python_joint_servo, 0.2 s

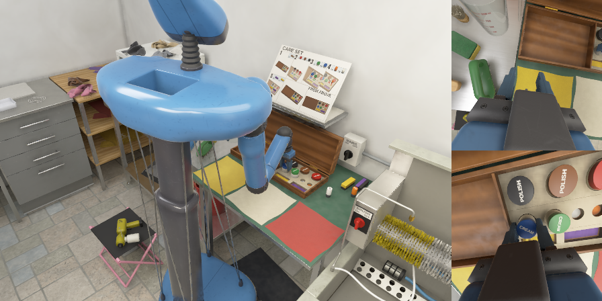R joints -2 9 105 -4 -103 17, 516 -212 910, 19 -6 -98, -27 -96 0, 39. L joints -13 -7 140 2 -99 -3, 442 129 1027, 54 -16 -83, -28 -96 0, 44. Torso joints 722. Base. Camera -844 -687 1949, 70 44 -56, 53 -85 0
right.servo_j([-0.036, 0.148, 1.840, -0.063, -1.802, 0.290])
right.gripper.move(0.039)
left.servo_j([-0.220, -0.125, 2.447, 0.034, -1.726, -0.045])
left.gripper.move(0.044)
torso.move(0.722)
base.move(0.000, 0.000, 0.000)

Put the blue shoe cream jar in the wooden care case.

right.servo_j([-0.034, 0.147, 1.835, -0.063, -1.795, 0.289])
right.gripper.move(0.033)
